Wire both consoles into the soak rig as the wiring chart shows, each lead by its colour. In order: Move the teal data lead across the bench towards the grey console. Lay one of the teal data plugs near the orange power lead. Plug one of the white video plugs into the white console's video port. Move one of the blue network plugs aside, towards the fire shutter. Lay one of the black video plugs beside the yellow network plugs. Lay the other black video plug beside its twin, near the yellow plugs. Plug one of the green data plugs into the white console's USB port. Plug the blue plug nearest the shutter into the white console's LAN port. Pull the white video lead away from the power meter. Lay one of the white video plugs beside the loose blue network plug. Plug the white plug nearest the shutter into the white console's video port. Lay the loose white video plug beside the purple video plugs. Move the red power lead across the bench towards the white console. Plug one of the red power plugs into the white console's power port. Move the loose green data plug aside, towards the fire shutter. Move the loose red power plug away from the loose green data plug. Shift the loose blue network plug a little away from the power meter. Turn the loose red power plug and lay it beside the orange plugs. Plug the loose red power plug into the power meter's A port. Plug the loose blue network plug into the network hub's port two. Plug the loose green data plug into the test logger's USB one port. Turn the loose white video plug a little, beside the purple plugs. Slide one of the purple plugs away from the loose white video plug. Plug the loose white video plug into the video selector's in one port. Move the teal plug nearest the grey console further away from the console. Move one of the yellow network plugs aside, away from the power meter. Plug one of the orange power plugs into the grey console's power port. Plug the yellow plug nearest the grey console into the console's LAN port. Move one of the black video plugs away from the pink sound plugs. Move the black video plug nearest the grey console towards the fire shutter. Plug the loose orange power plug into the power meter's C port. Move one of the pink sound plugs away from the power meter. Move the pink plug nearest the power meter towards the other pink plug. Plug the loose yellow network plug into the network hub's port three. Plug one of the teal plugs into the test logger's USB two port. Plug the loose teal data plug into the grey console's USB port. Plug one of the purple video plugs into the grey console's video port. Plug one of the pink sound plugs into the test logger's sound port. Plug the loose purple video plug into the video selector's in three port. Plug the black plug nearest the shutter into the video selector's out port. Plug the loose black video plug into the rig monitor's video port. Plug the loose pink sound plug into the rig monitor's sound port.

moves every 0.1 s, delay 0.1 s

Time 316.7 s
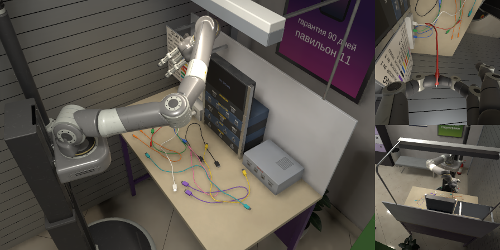C543 R490719588458583537425491434003t500485658i530597675m500511661r470597675e488696476

hold
R500502500499500499500
R501510501497500498500
R503520502495500496500
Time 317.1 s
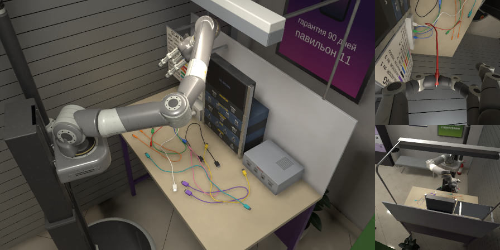C543 R490720588459584536425491434003t500485658i530597675m500511661r470597675e488695476

R504530503493500495500e500505507
R504538503492500494500e501509510
R503543503491500493500e501509512
R502543504491500492500m500495497e500507511
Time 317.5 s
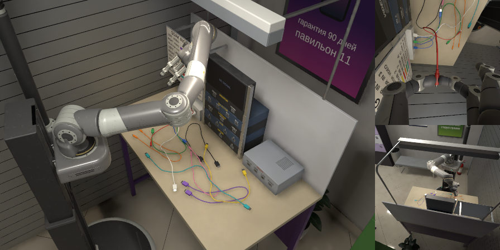C543 R492734589465590526425490435003t500485658i530597675m500511661r470597675e488697480

R501543506491500492500i500499500m500493497r500499500e500509515
R499543507492500493500t500505497m500492496r500498501e500510518
R498543509492500493500t500506496i500498501m500491495e499510520
R496542511492499493500t500507496m500490495e498511523
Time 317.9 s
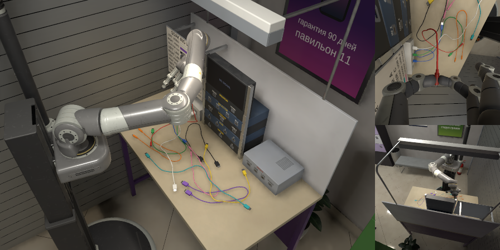C543 R492754592475596513424489436003t500485658i530596675m500511660r470596676e488701486

R494541513492499493500t500507495m500489494e496509525
R492541514493499493500r500499500e495509525
R491540516493499493500e494513529
R489538517493499494500e492512532
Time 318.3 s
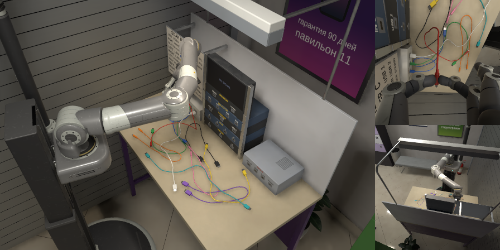C543 R490773598485599501424489436003t500485658i530595676m500511660r470595676e487706497

R486538519494499494500e491514531
R485537520495499494500e489514531
R484535521495499494500e486513533
R482535522495499495500e483516535
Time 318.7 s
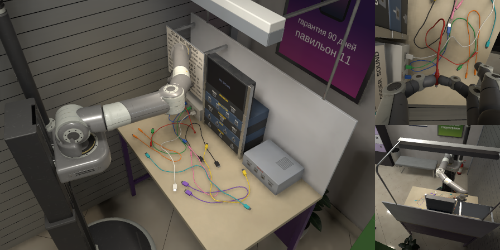C543 R484790606493599491424489436003t500485658i530595676m500511660r470594676e482712512

R480533523496499495500e482515533
R479533523497498496500e480515534
R478531523497498496500e477516534
R477529523497498496500e474517534
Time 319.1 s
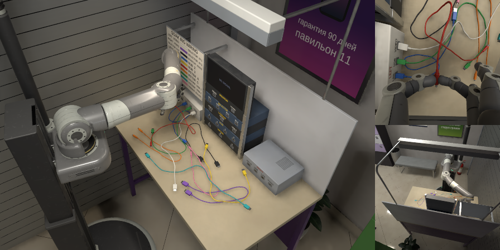C543 R475805616499599484425489435003t500485658i530595676m500511660r470594676e474719528

R475530523497498496500
R474529523498497497500
R473528523499497497500
R473527522499497497500
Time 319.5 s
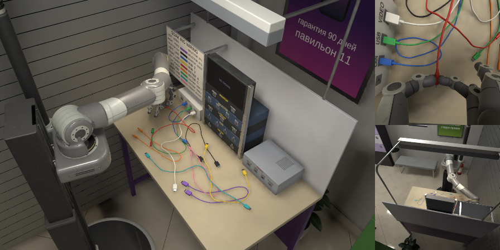C543 R465818626504598479427489433003t500485658i530595676m500511660r470594676e460726543

R473526519499496498500
R475525516500496499500
R481523512
R487518509
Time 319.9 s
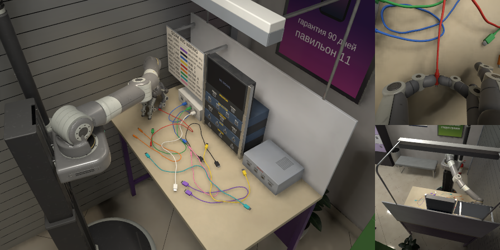C543 R453829634508597477430489429003t500485658i530595676m500511660r470594676e444733555

R493510505
R496506502501500499500
hold
hold
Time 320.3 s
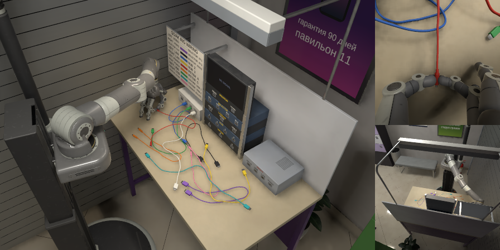C543 R452832636507597476431488429003t500485658i530595676m500511660r470598674e438736558

hold
hold
hold
hold
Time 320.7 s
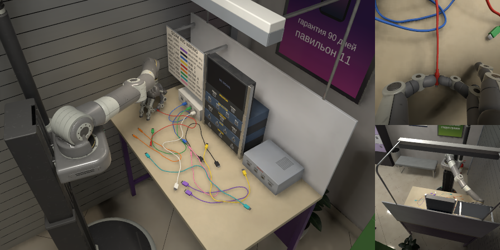C543 R452832636507597476431488429003t500485658i530595676m500511660r470598674e438736558

hold
hold
hold
hold
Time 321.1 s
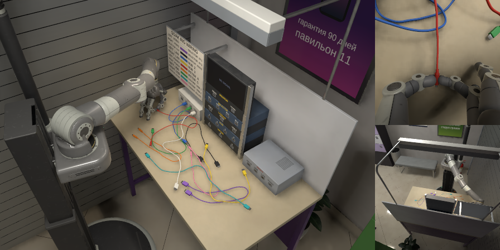C543 R452832636507597476431488429003t500485658i530595676m500511660r470598674e438736558

hold
hold
hold
hold
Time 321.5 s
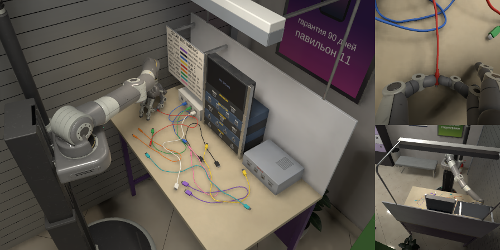C543 R452832636507597476431488429003t500485658i530595676m500511660r470598674e438736558

hold
hold
hold
hold
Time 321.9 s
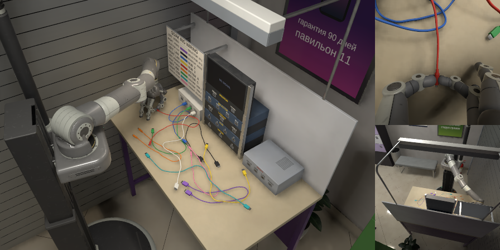C543 R452832636507597476431488429003t500485658i530595676m500511660r470598674e438736558

hold
hold
hold
hold
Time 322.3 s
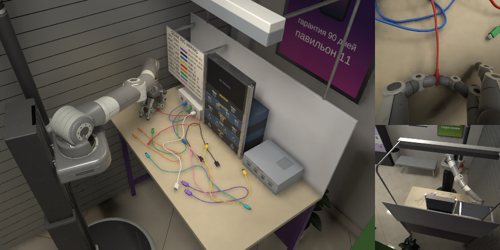C543 R452832636507597476431488429003t500485658i530595676m500511660r470598674e438736558

hold
hold
hold
hold
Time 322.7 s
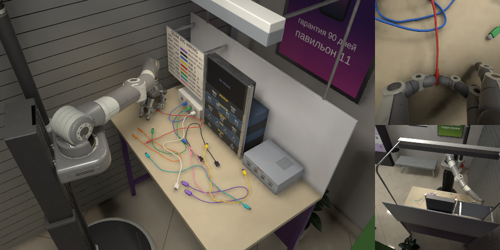C543 R452832636507597476431488429003t500485658i530595676m500511660r470598674e438736558

hold
hold
hold
hold
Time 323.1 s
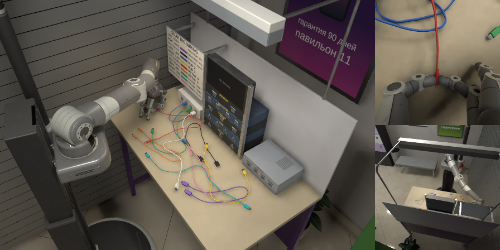C543 R452832636507597476431488429003t500485658i530595676m500511660r470598674e438736558

hold
hold
hold
hold
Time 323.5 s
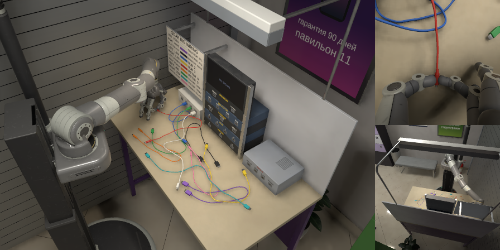C543 R452832636507597476431488429003t500485658i530595676m500511660r470598674e438736558

hold
hold
R500500500500500500500
hold
hold
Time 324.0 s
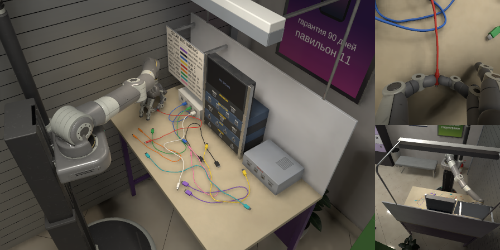C543 R451832636506597476432486428003t500485658i530595676m500511660r470597675e437736558

hold
hold
hold
R500500500500500500500
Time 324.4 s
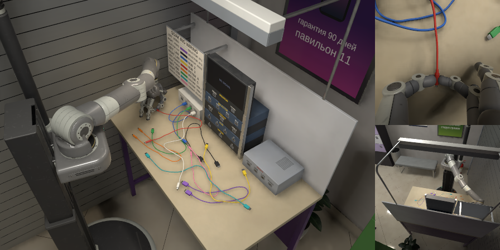C543 R451832636506597476431487428003t500485658i530595676m500511660r470597675e438736558

hold
hold
hold
Rt500505497m500491495
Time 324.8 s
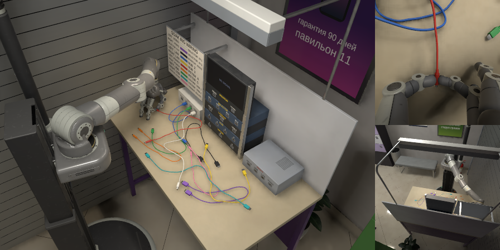C543 R451832636506597476432486428003t500485658i530595676m500511660r470596675e437736558

Rt500502499m500497499r500499500
Rt500499500m500501500r500499500
Rt500498500m500502500r500500501
Rt500496500m500504500r500500501
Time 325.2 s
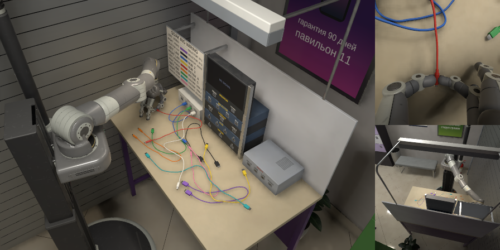C543 R451832636506597476432486428003t500484658i530595676m500511661r470597675e437736558

Rt500495500m500505500r500499500
Ri500514492m500506500r500512493
Rt500498500i500519489m500504500r500515492
Ri500520488r500523485
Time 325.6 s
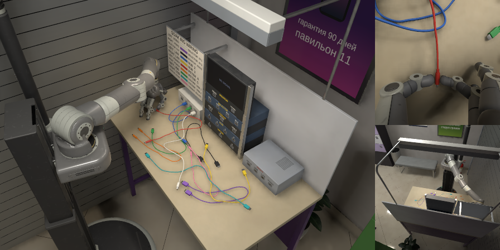C543 R451832636506597476431486429013t500480658i530598675m500516660r470599674e437736558

Ri500516489
R500500500i500511492r500511491
R499502500501500499500i500507494
R498504501502501498500
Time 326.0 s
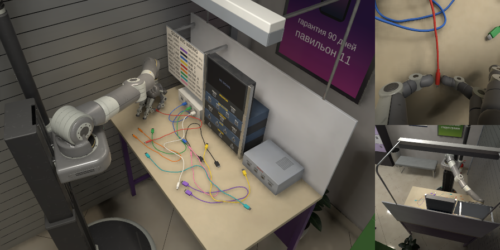C543 R451832636506597476431487428016t500479658i530621660m500518661r470622660e437736558

R499500500i500502498
R500493500r500501499
R500486500
R500483500
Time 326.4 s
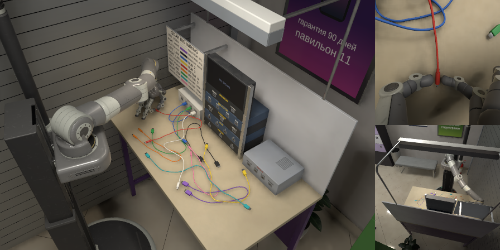C543 R451831636508597478430489429016t500479658i530624657m500518661r470624657e440735557

R500488499500500500500
hold
hold
hold
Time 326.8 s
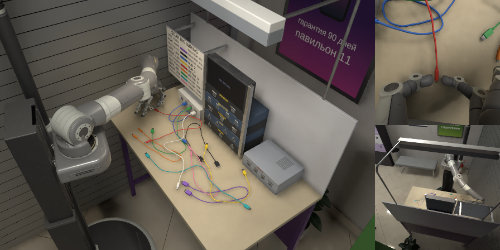C543 R451826636508597478431490429016t500479658i530624657m500518661r470624657e443732556

R497487498
R493476496500498499500
R490476492499492499500
R486483490498486499500
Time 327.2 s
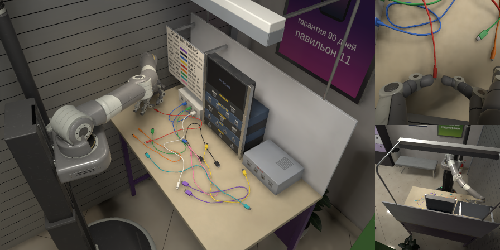C543 R450821635509597478431490428016t500479658i530624657m500518661r470624657e446728555

R486489490497483498500
R486492491497483497500e505496497
R485495490497483497500e504498497
R484496489497482498500e505497496
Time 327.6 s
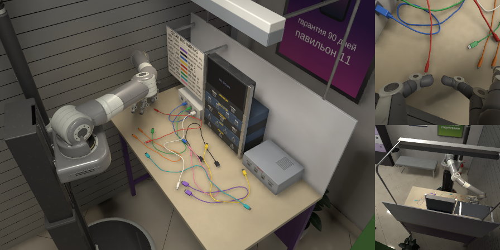C543 R444816631518596478450490414016t500479658i530624657m500518661r470624657e451724552

R482496488498483498500e506496496
R481497487499483497500
R480499487499483497500
R480500486498483497500
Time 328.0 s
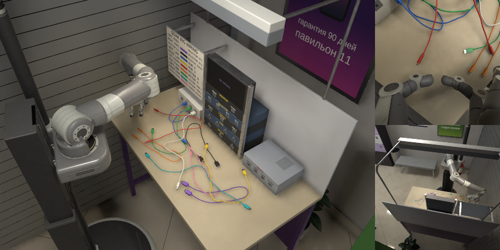C543 R436814626527595483475489404016t500479658i530624657m500518661r470624657e454722550

R481500486498483497500e504499496
R482499487499482497500e503501498
R483500488500483497500e503499498
R484500489500483497500e504500496
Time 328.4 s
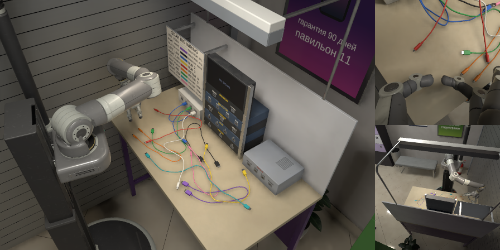C543 R428814620536593490502488401016t500479658i530624657m500518661r470624657e456721549

R486500490500483497500e503501497
R488500490500482496500e504502496
R490500491500482496500e505504495
R491500492501483497500
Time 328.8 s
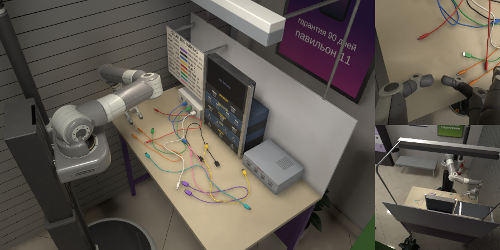C543 R421814616542591501528488405016t500479658i530624657m500518661r470625657e457722547

R492500493501483497500
R494500494501483497500
R496500495501483498500e510506489
R497500496502483498500e511509487
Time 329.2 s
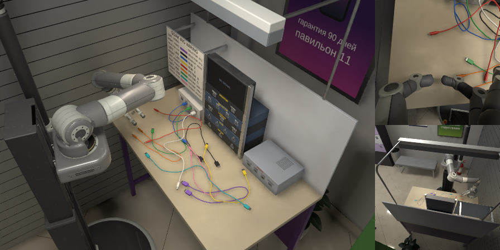C543 R418814613545588514552487416016t500479658i530624657m500518661r470625657e460722544

R499500497502483497500e512508486
R500500498502482497500
R501500499502482498500
R503500500503483498500e515509479
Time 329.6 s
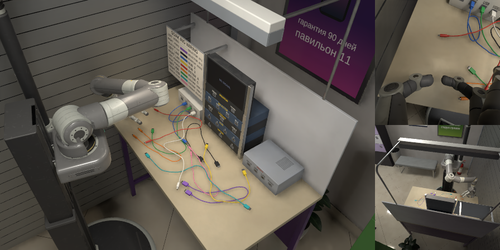C543 R417814612542586528572487432016t500479658i530624657m500518661r470625657e465726538

R505500501503483499500
R506500502503482499500
R508500503503482498500e517503474
R510499503504482499500
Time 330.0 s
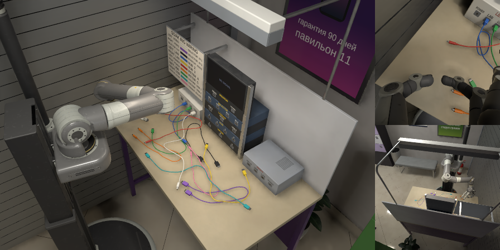C543 R419814613535584542588487454016t500479658i530624657m500518661r470625657e472728529

R512499504504482500500
R514500506503483500500
R515500507503483500500e514495472
R516500508504482500500e513495471
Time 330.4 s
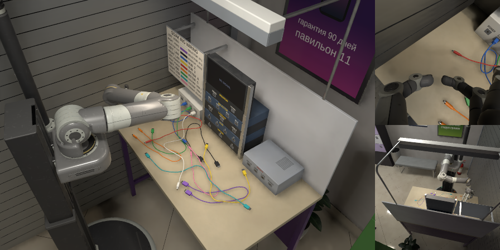C543 R423813616523581554597486479016t500479658i530625657m500518661r470625657e479727517

R518500509504482500500e512491473
R520500510504482501500e510488476
R522500511503482501500e509484479
R523500512503482501500e506478487
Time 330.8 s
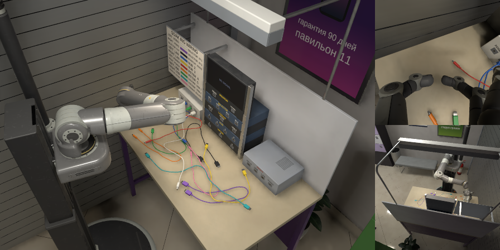C543 R430814620508578562599486505016t500479658i530625657m500518661r470625657e484723506

R523500513504483502500e504473493
R523501512503483502500
R521501511503483502500
R519502511503484502500e489459524
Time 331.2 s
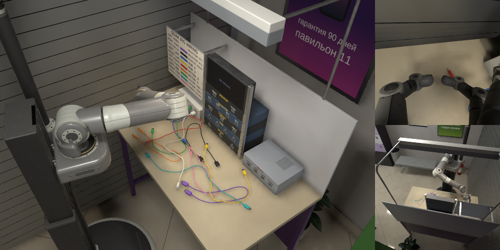C543 R439814625490575565594486531016t500479658i530625657m500518661r470625657e485711505

R516503510503485502500
R516502510503487502500
R516503510502488502500
R518509511502488501500
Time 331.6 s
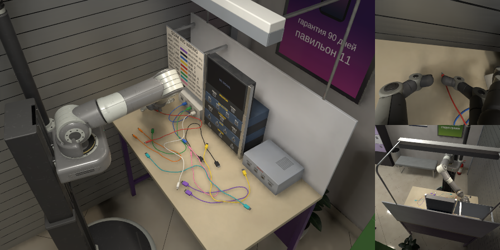C543 R446816629472572564585486551016t500479658i530625657m500518661r470625657e477694519

R518516512502489501500
R513522508501494501500
R507522504500498500500
R502512501
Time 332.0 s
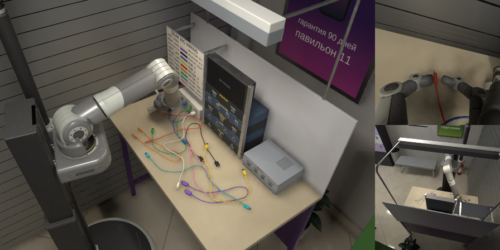C543 R453822634462570561576486564016t500479658i530625657m500518661r470625657e470696532

R501503500
R501500500500501500500
R500500499
R500501500
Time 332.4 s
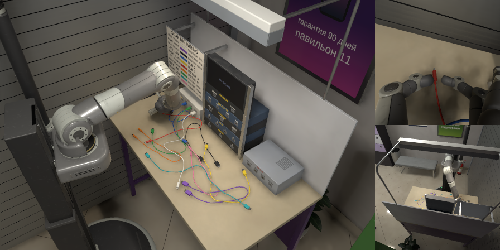C543 R454826634462570561576486564016t500479658i530625657m500518661r470625657e470699533

R499505501500501500500
R498510501500502500500
R499512500
R501511499
